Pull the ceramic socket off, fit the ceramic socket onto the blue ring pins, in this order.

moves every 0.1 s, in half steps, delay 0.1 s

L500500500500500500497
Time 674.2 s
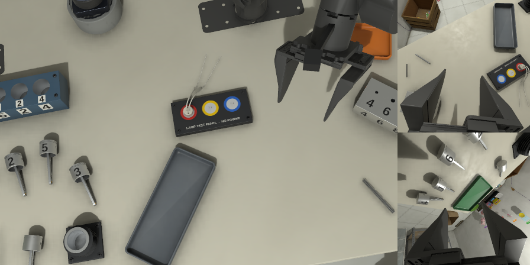C571 R363674294512582443583461461075 L519676319480579442414513549075

L490498499492514489500
L476494499480538473500
L460494500470560456500
L448494501462578445495
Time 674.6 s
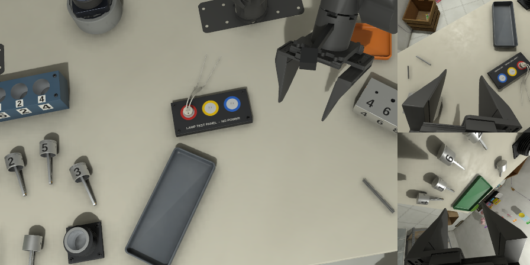C571 R363674294512582443583461461075 L517676319480578441420522556072

L438496505459588439500
L436500507457592437497
L437502511457592435500
L439506515457590435497
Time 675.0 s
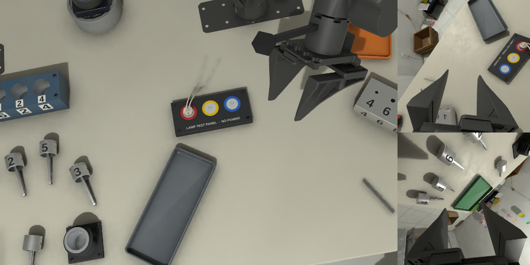C571 R363673294512582443583461461075 L509676319476574437455549575064

L442506516457590437500
L443506514457590437497
L443508512457590439500
L443508512457590439500
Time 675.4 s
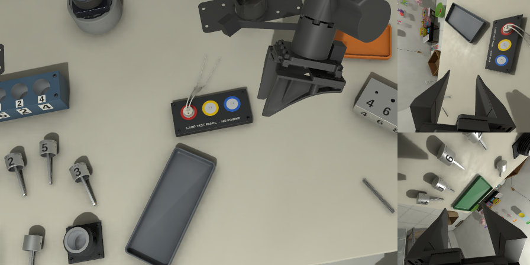C571 R363673294512582443583461461075 L501676321471570435502568573058

L447512511457588437500
L453514511457586435495
L459518508457584435500
L463524507459582435497
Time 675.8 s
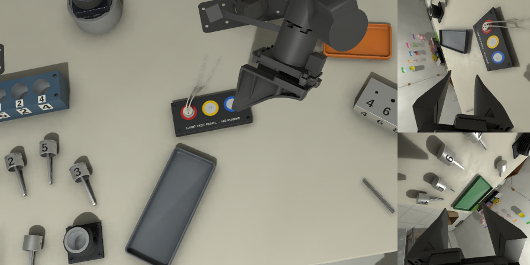C571 R363673294512582443583461461075 L493677323462567436547573549053

L464526505459582435500
L464526505459582435497
L464526505457582435500
L466526505456582433497
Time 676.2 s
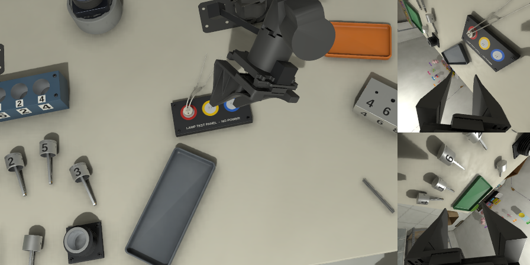C571 R363673294512582443583461461075 L486679324456566440575564516047

L468528504454582434500
L472532502456582433500
L474536502457582435500
L476538501459582437495
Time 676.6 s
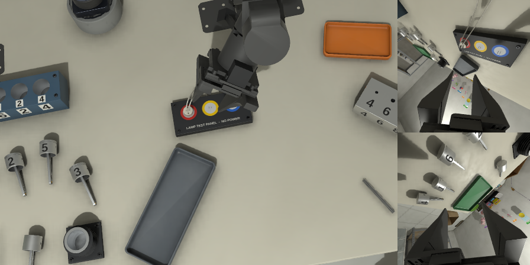C571 R363673294512582443583461461075 L478682325450568447587537467044

L477540505461580439500
L475540508464578443497
L477536509469566452500
L483528508477550465500
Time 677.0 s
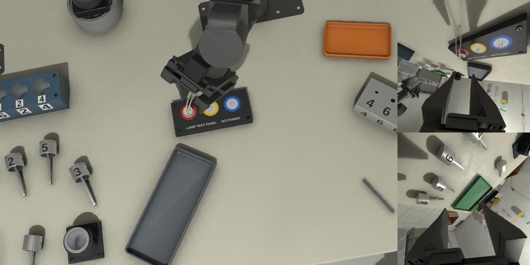C571 R363673294512582443583461461075 L472686328448572455572509431036

L491522505485530478500
L496516503492516487500
L500512502497506492500
hold
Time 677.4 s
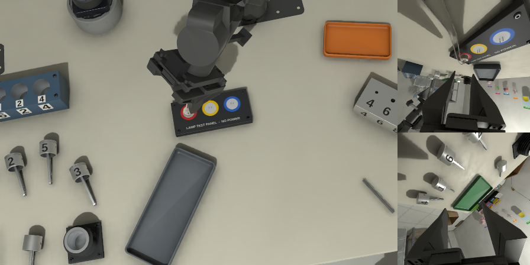C571 R363673294512582443583461461075 L470688328448574457563500423036

hold
L500504500500500498500
L500502500500500500500
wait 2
L495508497500498502500
L493516495501498506500
L491526493501496506500
L490538497503496508500
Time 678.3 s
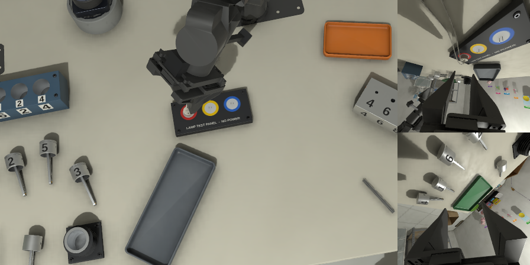C571 R363673294512582443583461461075 L470688328448574457564499423036

L490544503
L493542505505498505500
L495534505
L494526503505500505500
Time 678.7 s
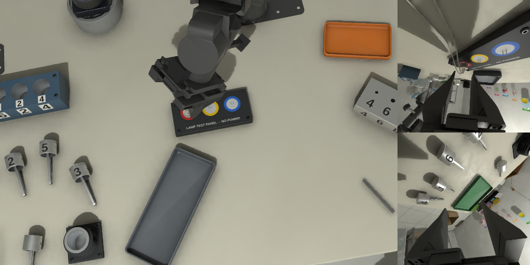C571 R363673294512582443583461461075 L470694329448574458565502424036

L494518503
L495512505503500504500
hold
hold
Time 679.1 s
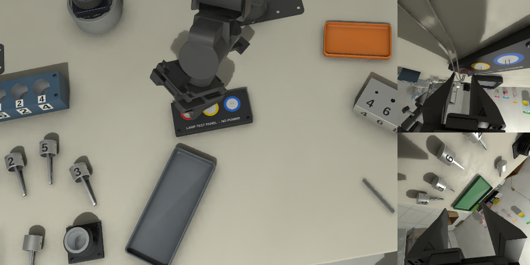C571 R363673294512582443583461461075 L470696329448574458565503424036

L498504502
L498502498500500502500
hold
L498500498
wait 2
L498500498500500502464
hold
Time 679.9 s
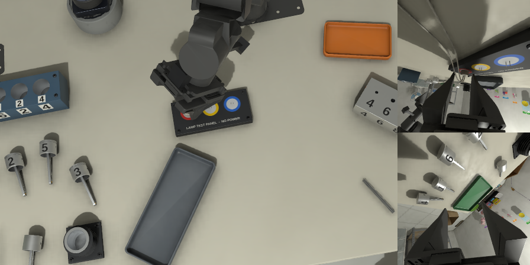C571 R363673294512582443583461461075 L470696329448574458565503424021

hold
L496500501500502502500
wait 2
L500490500500500502500
L502480500
L502474500
L500468500500500500500
L500462500
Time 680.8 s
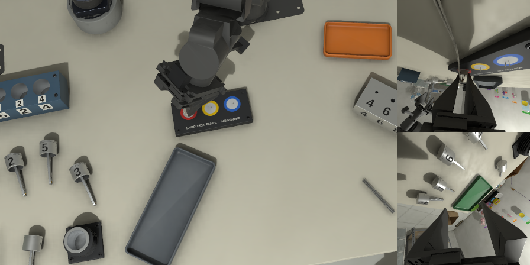C571 R363673294512582443583461461075 L470696329448575458565503424016

L500460498498500502500
hold
hold
L500490502
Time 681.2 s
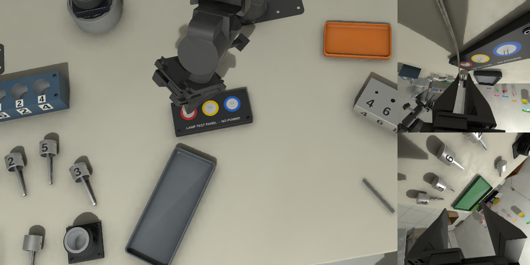C571 R363673294512582443583461461075 L470692328448574457565502424016

hold
hold
hold
L507482505498506502500
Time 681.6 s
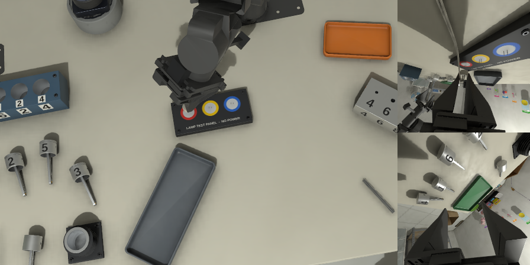C571 R363673294512582443583461461075 L470692329448575458565503424016

L518476512498510502500
L536470513497514505500
L548470511
L556478510
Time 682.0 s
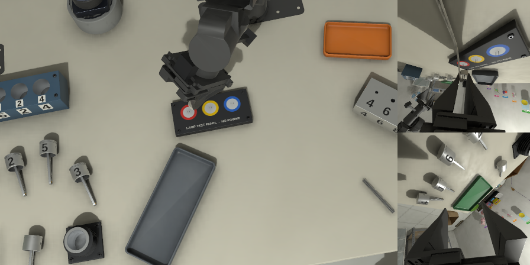C571 R363673294512582443583461461075 L474691330448574458565503424016

L557492514499512504500
L553510521501510504500
L550524523503506506500
L538526515501504504500
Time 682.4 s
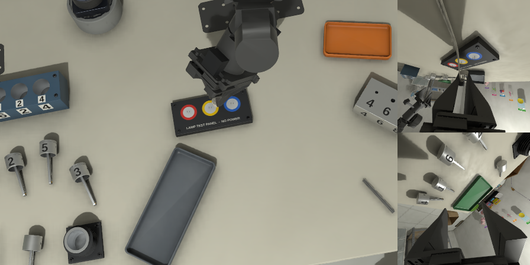C571 R363673294512582443583461461075 L486690330448574457566503425016

L527528508501502504500
L513522508
L503514506
L498508502499502504500
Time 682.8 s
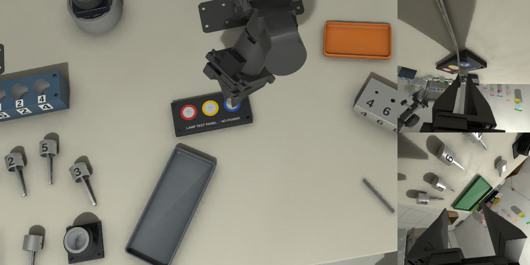C571 R363673294512582443583461461075 L490693331448574457567503426016

hold
L496502503
L498498500500500502500
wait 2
L500498502498502500500
L501500504496504499500
L501502506
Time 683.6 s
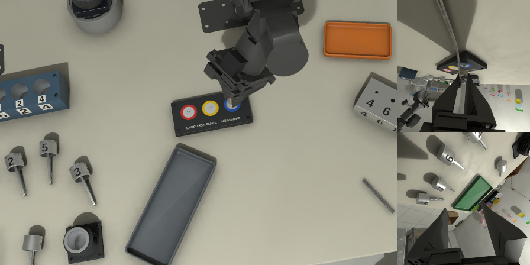C571 R363673294512582443583461461075 L490693331448574457566504425016

L501506510495506497500
L500508512498504498500
L498508512
hold
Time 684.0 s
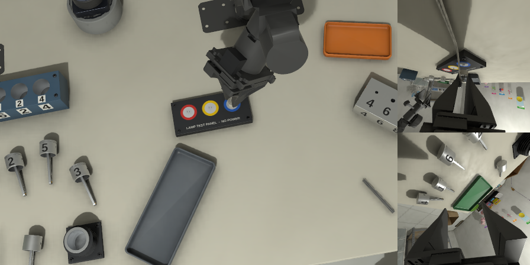C571 R363673294512582443583461461075 L490693331448573456565501424016

hold
L499504506
L501502504
L501502504502500502500
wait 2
L499502504505498503500
L499504504507496505500
hold
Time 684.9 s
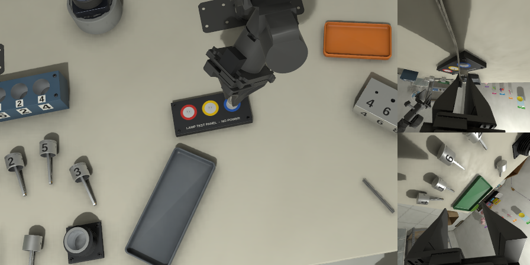C571 R363673294512582443583461461075 L490693331448573456565501424016

L499504504
L498502502505496503500
hold
L498500500502498502500
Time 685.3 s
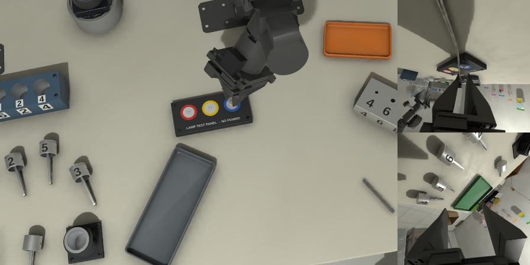C571 R363673294512582443583461461075 L490694332448574457566503425016

L498498500
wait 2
L498496500500498502500
L498496500503496504500
hold
L498496500500496502500
hold
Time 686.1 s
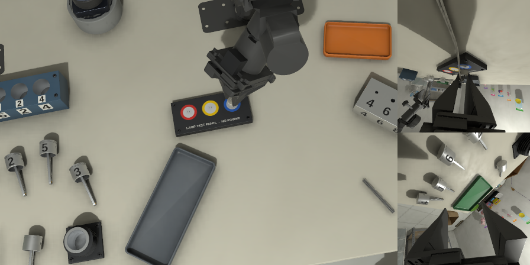C571 R363673294512582443583461461075 L490694332448574457567503425016

hold
L500498498
L500498498500500500500
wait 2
L500504500502500502500
L498506502504500501500
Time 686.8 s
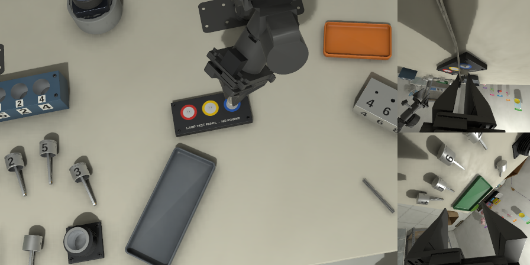C571 R363673294512582443583461461075 L490694332448574457567504426016

L499510504506500501500
L498508502506500501500
L498506502
hold
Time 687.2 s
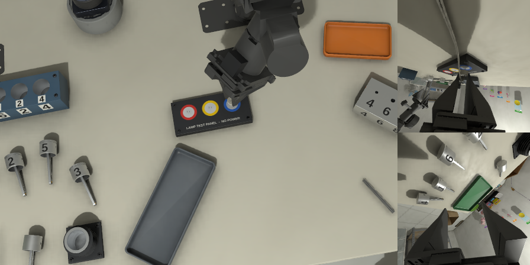C571 R363673294512582443583461461075 L490695332448574458567505426016

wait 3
L499510510508500501500
L501516518510498499500
L499520522512498498500
L500524526514498498500
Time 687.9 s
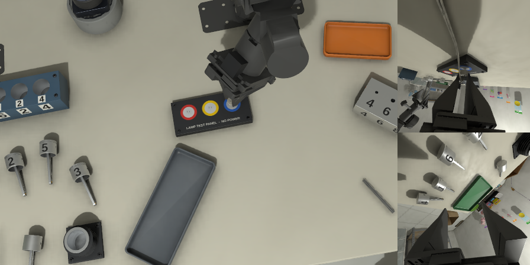C571 R363673294512582443583461461075 L490695332448574459567506426016

L501538538520498495500
L505552552523496491500
L506560560527496490500
L507564564529496488500
L507562564
hold
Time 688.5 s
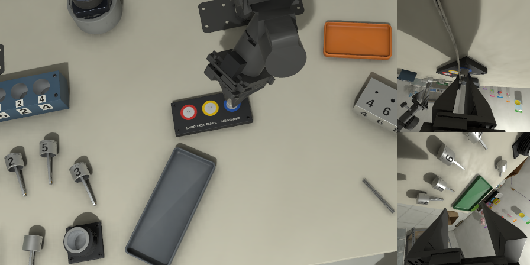C571 R363673294512582443583461461075 L490697332449575458567504426016

L506548558527496492500
L505540548523496495500
L504518526512498496500
L500496502502500498500
L499488494498500500500
L499486490496500501500
L499494496500500500500
L501504504504498499500
L501506506
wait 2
L501506506504500499520
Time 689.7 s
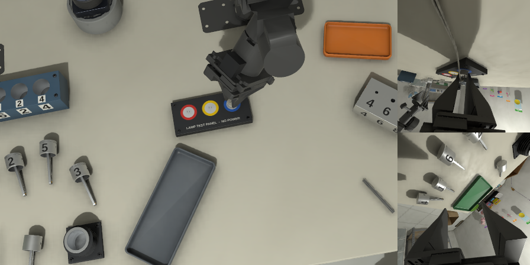C571 R363673294512582443583461461075 L489696332449574457567503426016

hold
hold
L501506506
L499496508504500499500
L496476515506500501500
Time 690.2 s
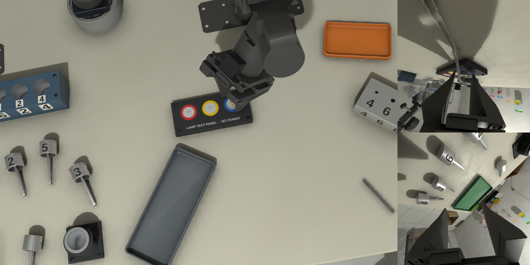C571 R363673294512582443583461461075 L490696332449574457567503426036

L497454519508500503500
L498428516
L499408510
L497402508
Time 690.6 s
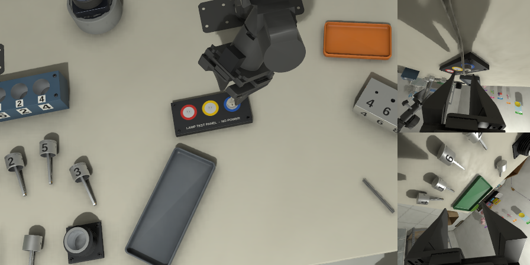C571 R363673294512582443583461461075 L490689333449575458567504426036

L497408510504500501500
L497420506504500501500
L497440505502500502500
hold
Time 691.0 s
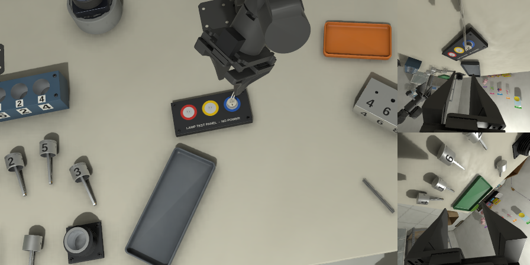C571 R363673294512582443583461461075 L490676332449574457567503426036

hold
hold
hold
hold
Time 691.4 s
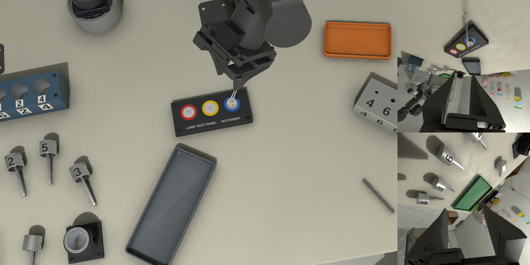C571 R363673294512582443583461461075 L489675333449575458567505426036

hold
hold
hold
hold
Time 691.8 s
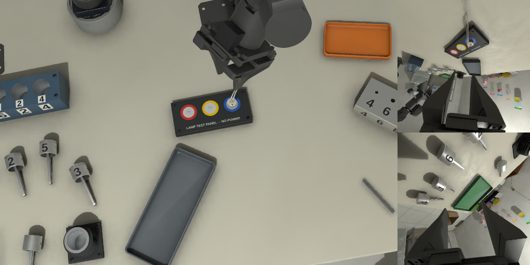C571 R363673294512582443583461461075 L489675333449575458567505426036

hold
hold
hold
hold
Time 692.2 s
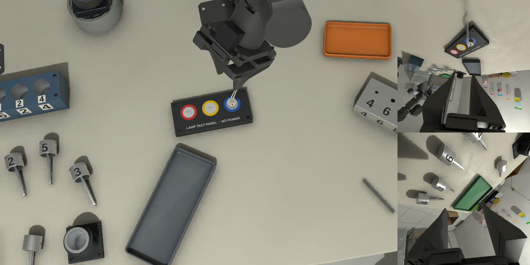C571 R363673294512582443583461461075 L489675333449575458567505426036

done
